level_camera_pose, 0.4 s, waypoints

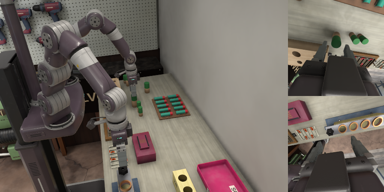R -116 619 644, 0 100 0, 18 0 -98, 94. L -109 737 1279, 0 100 0, 20 0 -98, 57. Base. Camera 843, -3 52 86, 100 6 0
R471655411500600500518500402094 L473684570500600500520500402057 B500500500

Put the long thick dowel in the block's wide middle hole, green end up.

L473693570500600500520500402057
